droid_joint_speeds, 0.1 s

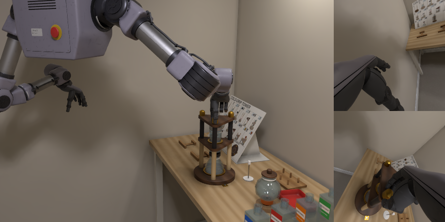R joints -20 54 116 53 -50 -4, 403 -415 304, -1 0 -100, 91 42 -1, 28, tips 16 25 124, 22 68 126, 5 68 125, -12 41 57, -27 39 53. L joints -27 14 133 7 -68 10, 333 306 291, 0 -1 -100, -100 0 0, 96, tips 15 12 123, 26 -105 124, 5 -106 125, -16 -106 122, -40 -102 103. Torso joints 779. Base. Camera -827 -835 706, 85 45 -27, 47 -88 -1

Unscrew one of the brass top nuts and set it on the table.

[0.28, -1.10, 0.16, -1.93, -1.15, 1.83, 0.69, -0.003, -0.009, 0.000, 0.000, 0.000, 0.000, 0.000, 0.016, 0.003, 0.001, -0.003, 0.019, 0.000, 0.000, 0.000, 0.00, -0.01, 0.00, 0.00, 0.00, 0.00, 0.00, 0.000, 0.000, 0.000, 0.000, 0.000, 0.000, 0.000, 0.000, 0.000, 0.000, 0.000, 0.000, 0.000, 0.000, 0.000, 0.001, 0.000, 0.000, 0.00]
